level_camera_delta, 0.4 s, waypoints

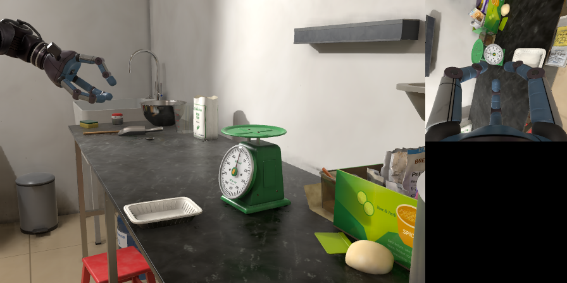R -248 89 986, 87 49 -10, -49 87 5, 35, tips 0 -26 146, 22 13 147, -22 13 147. Camera 397, 0 21 98, 100 0 0

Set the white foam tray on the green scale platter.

R500598500500500500500t500501500i500500500m500500500
